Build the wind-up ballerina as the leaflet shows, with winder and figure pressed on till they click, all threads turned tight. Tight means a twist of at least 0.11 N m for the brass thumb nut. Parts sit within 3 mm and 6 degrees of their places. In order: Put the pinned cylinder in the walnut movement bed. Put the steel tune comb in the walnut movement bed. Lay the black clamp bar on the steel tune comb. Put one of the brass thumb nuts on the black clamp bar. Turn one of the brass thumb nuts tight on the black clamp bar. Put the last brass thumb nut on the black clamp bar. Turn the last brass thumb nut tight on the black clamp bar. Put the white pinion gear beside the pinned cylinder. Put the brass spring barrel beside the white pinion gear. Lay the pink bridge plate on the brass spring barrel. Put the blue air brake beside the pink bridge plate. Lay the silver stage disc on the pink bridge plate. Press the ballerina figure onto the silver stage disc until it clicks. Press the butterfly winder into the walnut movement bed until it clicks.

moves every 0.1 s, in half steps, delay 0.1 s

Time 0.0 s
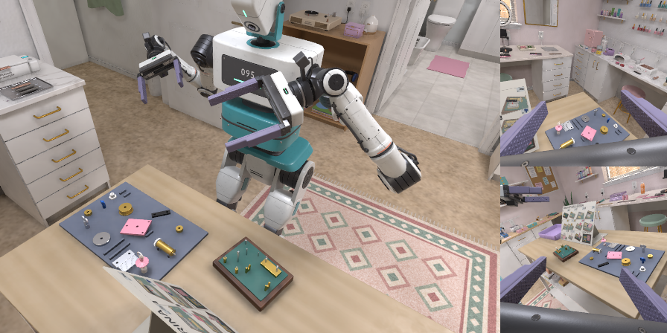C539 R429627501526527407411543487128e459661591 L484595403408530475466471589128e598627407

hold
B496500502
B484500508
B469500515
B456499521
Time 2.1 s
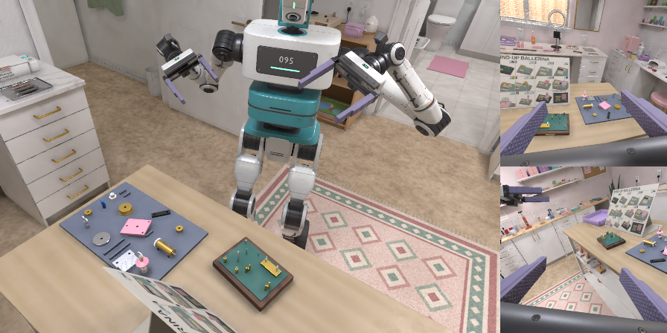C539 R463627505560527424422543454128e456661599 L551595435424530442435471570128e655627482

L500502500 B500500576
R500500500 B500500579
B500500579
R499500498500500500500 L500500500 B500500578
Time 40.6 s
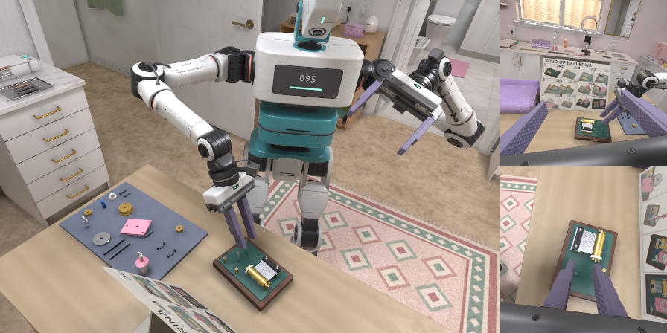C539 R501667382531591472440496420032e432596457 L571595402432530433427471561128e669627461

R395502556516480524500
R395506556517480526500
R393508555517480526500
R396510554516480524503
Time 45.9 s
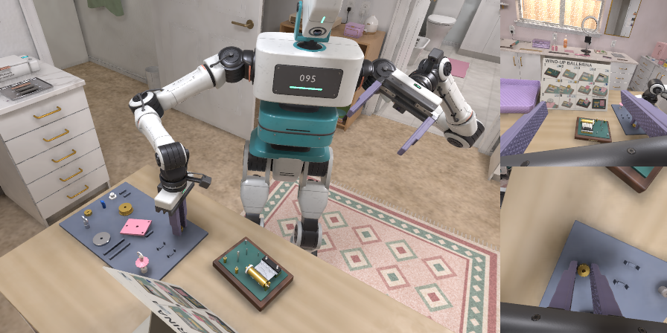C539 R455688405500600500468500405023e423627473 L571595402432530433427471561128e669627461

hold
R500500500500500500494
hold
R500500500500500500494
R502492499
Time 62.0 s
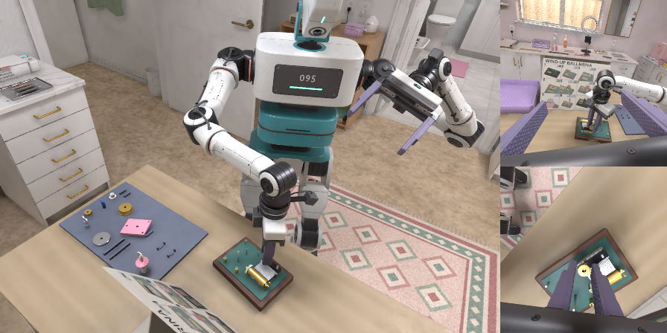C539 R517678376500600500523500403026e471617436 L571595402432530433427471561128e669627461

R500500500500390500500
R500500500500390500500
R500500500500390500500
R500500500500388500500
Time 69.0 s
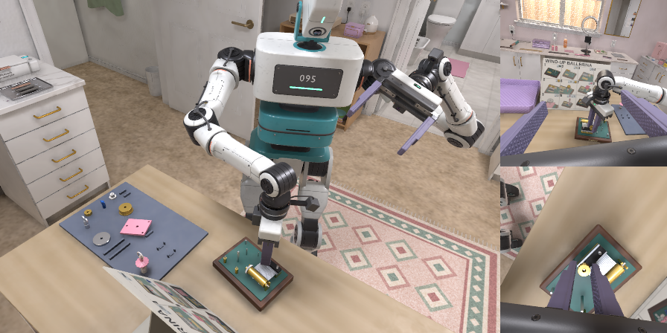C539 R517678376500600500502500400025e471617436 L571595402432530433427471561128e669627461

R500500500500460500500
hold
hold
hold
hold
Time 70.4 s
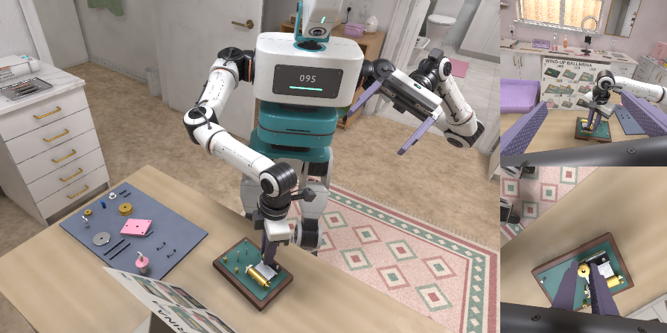C539 R517678376500600500507500400019e471616436 L571595402432530433427471561128e669627461

R500500500502598499500
R498500501502600499500
R498500501500602500500
R498500501500602500500
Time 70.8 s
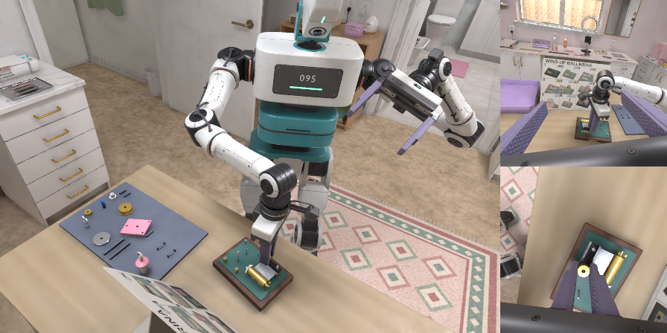C539 R517678376500600500437500422019e472618436 L571595402432530433427471561128e669627461

R500500500500602500500
R500500500500602500500
R500500500500602500500e505514502
R500500500500600500500
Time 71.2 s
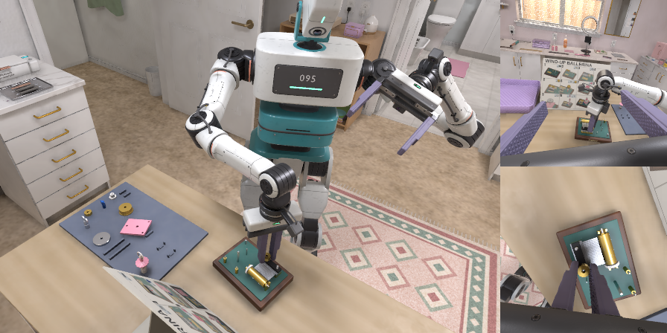C539 R517678376500600500401500487019e473620436 L571595402432530433427471561128e669627461

R500500500500600500500
R501500502500602500500
R501500502500602500500
R501500502500602500500
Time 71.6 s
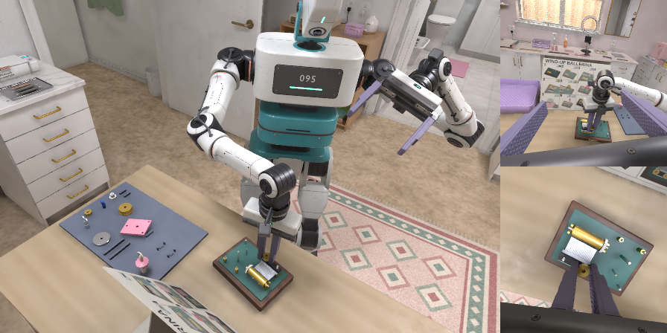C539 R517678376500600500419500559019e473623436 L571595402432530433427471561128e669627461

R500500500500602500500
R500500500500602500500e508516503
R502500499500602500500
R502500499500594500500
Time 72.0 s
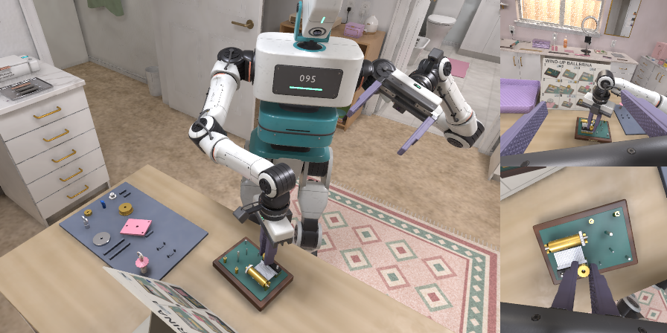C539 R517678376500600500482500598020e475625437 L571595402432530433427471561128e669627461

R500500500499560498500
R500500500499524498500
hold
hold
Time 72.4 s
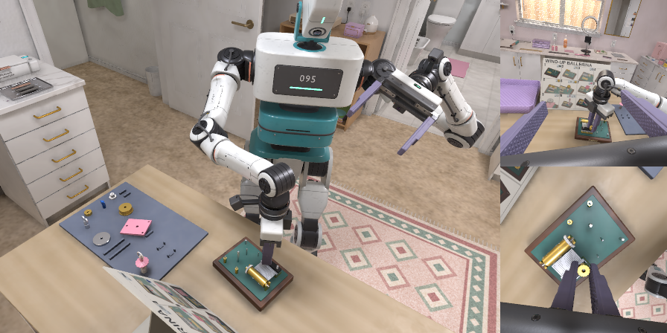C539 R517678376501600500508500600020e475626437 L571595402432530433427471561128e669627461

R500500500500502500510
R500500500500502500506
hold
hold
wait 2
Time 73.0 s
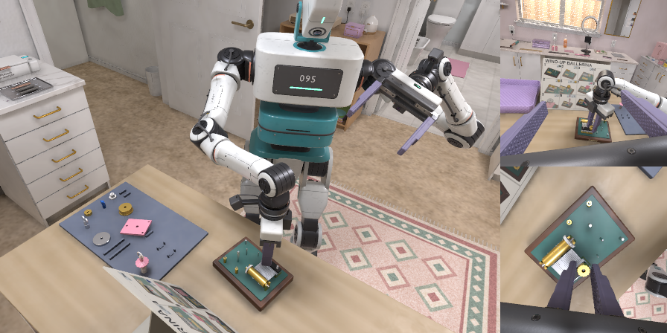C539 R517678376501600500509500600026e475626437 L571595402432530433427471561128e669627461

R500498500
R498484501
R493468503500496500500
R465458509500488500500e461474500
R436456519500478500503e426460508
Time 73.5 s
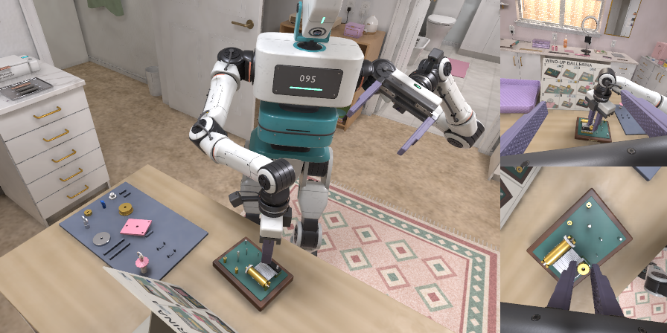C539 R516674377501600500507500600026e471623437 L571595402432530433427471561128e669627461

R412470528500470500500e404460518
R401488533502466499505e402472530
R397496534502466499500e408482539
R399496533502464499500e419494545
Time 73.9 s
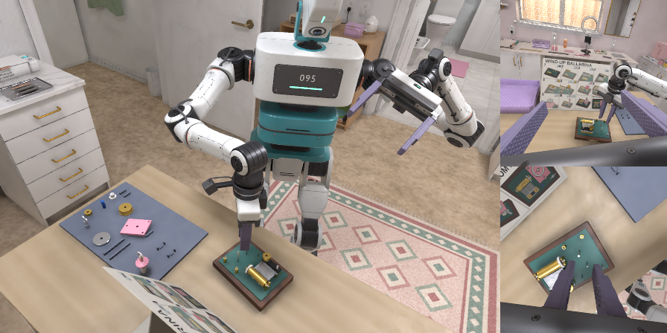C539 R496668383501600500484501599031e450617444 L571595402432530433427471561128e669627461

R399494533500464500500
R397496534501464502500
R397498534503466501500
R398498531502466499503
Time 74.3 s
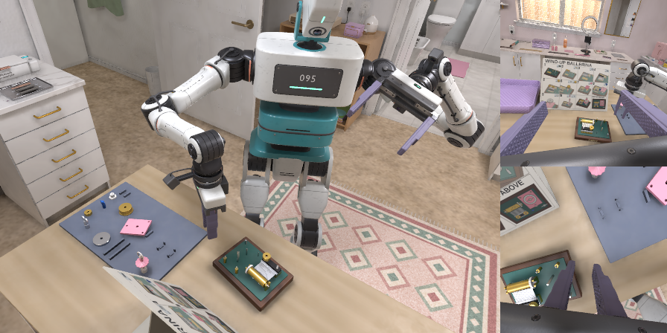C539 R474667390501600500458501591031e435616455 L571595402432530433427471561128e669627461

R398498531500464500500
R397500532501464502504
R397502534501464502500
R399502533500464500500
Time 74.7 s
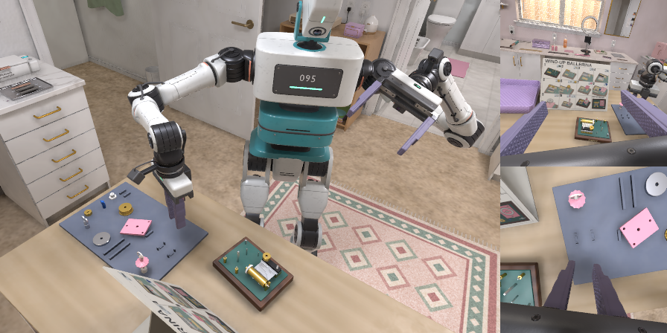C539 R451667397500600500436500577035e424615467 L571595402432530433427471561128e669627461

R399502533500464500500
R397502532501464502500
R397504532501466502500
R398506531500466500500
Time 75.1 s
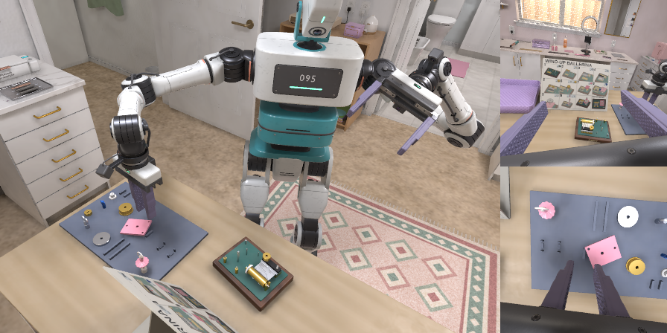C539 R429668404500600500418500557035e417612478 L571595402432530433427471561128e669627461

R399506533500464500500
R399506533500464500500
R398506531501464502500
R398506531499464503500
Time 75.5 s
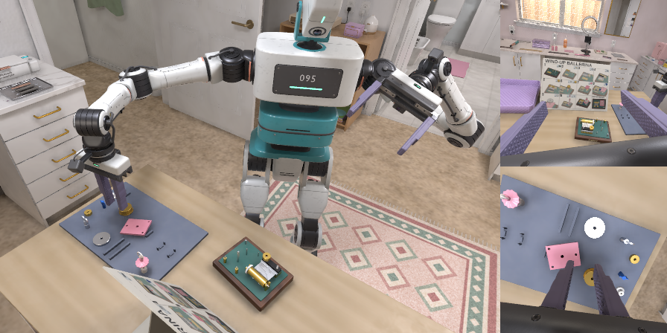C539 R407669411501600501406501534035e414611485 L571595402432530433427471561128e669627461

R405506531498466501500
R416508527500470500500
R440516517501478502500
R465522509501488502500
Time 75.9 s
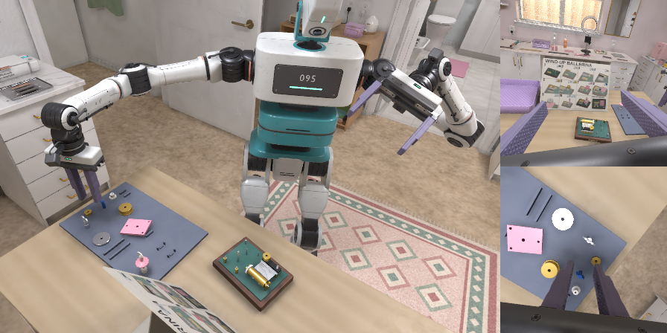C539 R387671417501600500401501511035e413610487 L571595402432530433427471561128e669627461

R483522507501494502500
R494518502
R500512500
R502508499
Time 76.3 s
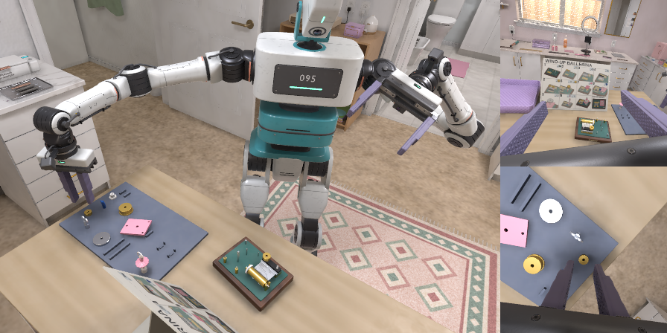C539 R384675418500600501400500506035e414611487 L571595402432530433427471561128e669627461

R500504500
hold
hold
hold
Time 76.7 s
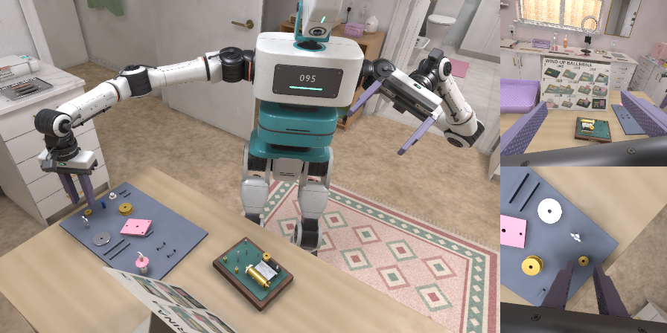C539 R384676418500600501400500507035e414611487 L571595402432530433427471561128e669627461

R502516499
R501534497498500501500
R499544498
R499542498
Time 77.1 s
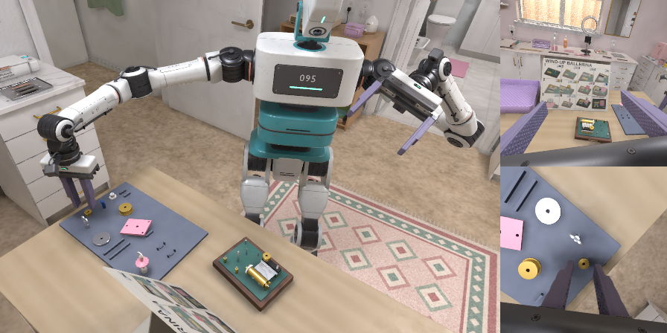C539 R384682418500600500400500507035e414613487 L571595402432530433427471561128e669627461

R502532499
R502522499
R500514500
R500510500
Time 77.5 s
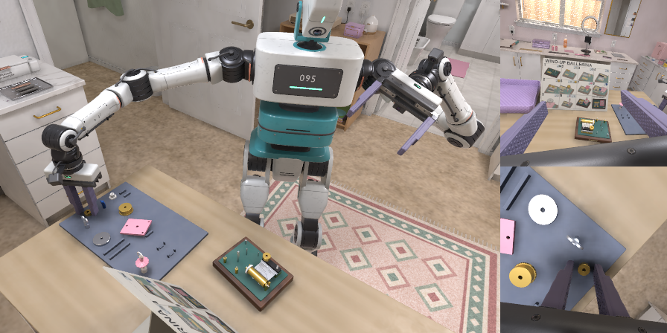C539 R384687418500600500400500507035e414614487 L571595402432530433427471561128e669627461

hold
hold
hold
R498498501
R498498501500500500494
